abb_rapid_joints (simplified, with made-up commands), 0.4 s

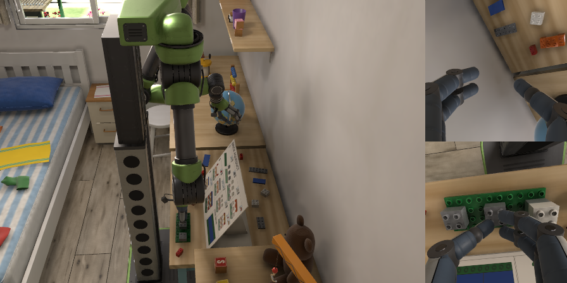R joints -94 -34 100 4 -105 6, 70 -176 57, 0 0 -100, 4 100 0, 5, tips 0 -11 144, 12 11 145, -12 10 146. L joints -1 -35 137 -17 -97 -33, 333 236 277, 61 -10 -79, -61 57 -55, 44, tips 0 31 146, 12 -29 146, -12 -30 146. Torso joints 785. Base. Camera 73 -1266 1305, 9 79 -61, 100 -9 2
T_ROB_R: MoveAbsJ [-93.8,-34.2,99.8,3.9,-105.4,5.9], v10, fine, tool0;
T_ROB_R: g_MoveTo 4.6;
T_ROB_R: Set_thumb [0.0,-11.0,144.2];
T_ROB_R: Set_index [11.5,11.1,145.4];
T_ROB_R: Set_middle [-11.5,10.5,145.6];
T_ROB_L: MoveAbsJ [-1.0,-34.7,136.6,-17.2,-97.5,-33.2], v10, fine, tool0;
T_ROB_L: g_MoveTo 44.0;
T_ROB_L: Set_thumb [0.0,31.4,145.6];
T_ROB_L: Set_index [11.5,-29.5,146.1];
T_ROB_L: Set_middle [-11.5,-29.9,146.4];
Set_torso [785.1];
Set_base [0.0,0.0,0.0];

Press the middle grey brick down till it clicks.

T_ROB_R: MoveAbsJ [-93.7,-33.0,96.6,3.9,-103.4,5.8], v40, fine, tool0;
T_ROB_R: g_MoveTo 0.0;
T_ROB_R: Set_thumb [0.0,-2.5,140.9];
T_ROB_R: Set_index [11.5,4.1,143.3];
T_ROB_R: Set_middle [-11.5,3.5,143.5];
T_ROB_L: g_MoveTo 44.5;
T_ROB_L: Set_thumb [0.0,31.5,145.7];
T_ROB_L: Set_index [11.5,-29.6,146.0];
T_ROB_L: Set_middle [-11.5,-29.2,146.3];
